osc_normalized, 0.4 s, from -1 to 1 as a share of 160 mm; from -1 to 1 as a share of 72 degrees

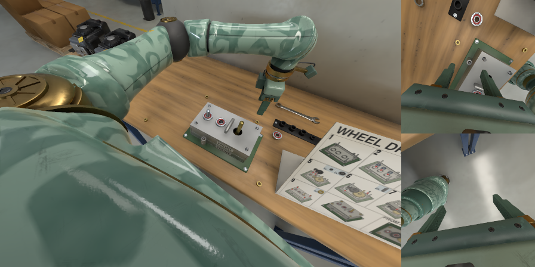R 120 -527 130, 0 -1 -100, 1 -100 1, 110. L 502 88 171, 1 -4 -100, -92 -39 0, 60. Base. Head 40 60. Camera 106 43 539, 38 32 -87, 64 -77 0

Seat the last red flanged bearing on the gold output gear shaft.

[0.000, 0.000, 0.000, 0.000, 0.000, 0.000, -1.00, 0.209, -0.544, -0.321, -0.024, -0.011, -0.004, -0.09, 0.000, 0.000, 0.000, 0.000, 0.000]
